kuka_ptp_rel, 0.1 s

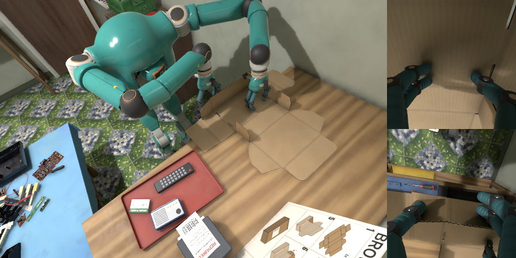R joints 113 16 -71 93 85 -94 -2, 386 133 882, 5 -1 -100, -21 98 -2, 80, tips 0 -49 145, 12 48 147, -12 47 146. L joints 89 81 -67 105 -94 76 136, 528 300 841, 14 -2 -99, 2 100 -2, 60, tips 0 39 146, 12 -38 147, -12 -38 147. Torso joints 403. Base. Camera 883 -214 1523, -53 25 -81, 60 78 -16

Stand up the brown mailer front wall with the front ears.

R: PTP_REL {A1 0.16, A2 -0.21, A3 0.00, A4 -1.18, A5 -0.08, A6 0.23, A7 -6.70}
L: GRIP(60.4)
